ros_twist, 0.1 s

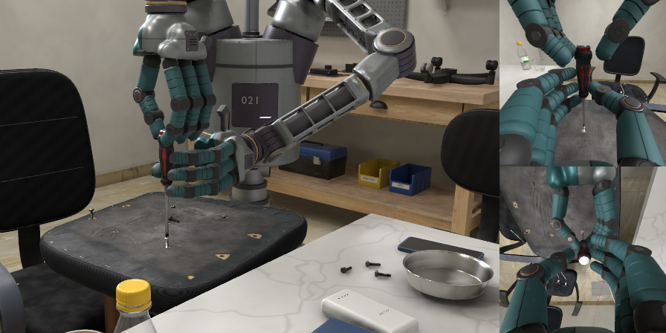R 824 -241 226, 0 1 -100, 71 71 1, 37, tips 0 -34 232, 37 31 234, 0 32 234, -37 32 234. L 827 -239 133, 74 -67 -1, -67 -74 0, 18, tips 0 26 232, 37 -26 234, 0 -20 235, -37 -14 234. Camera 2074 -177 461, -97 8 -25, 8 100 1

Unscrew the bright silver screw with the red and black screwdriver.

right_twist: {linear: {x: 0.025, y: 0.017, z: -0.003}, angular: {x: 0.00, y: 0.00, z: -2.00}}
right_gripper: {position: 0.037}
right_thumb: {thumb_x: 0.000, thumb_y: 0.000, thumb_z: 0.000}
right_index: {index_x: 0.000, index_y: 0.000, index_z: 0.000}
right_middle: {middle_x: 0.000, middle_y: 0.000, middle_z: 0.000}
right_ring: {ring_x: 0.000, ring_y: 0.000, ring_z: 0.000}
left_twist: {linear: {x: 0.000, y: 0.000, z: 0.000}, angular: {x: 0.00, y: 0.00, z: 0.00}}
left_gripper: {position: 0.003}
left_thumb: {thumb_x: 0.000, thumb_y: 0.000, thumb_z: 0.000}
left_index: {index_x: 0.000, index_y: 0.000, index_z: 0.000}
left_middle: {middle_x: 0.000, middle_y: 0.000, middle_z: 0.000}
left_ring: {ring_x: 0.000, ring_y: 0.000, ring_z: 0.000}
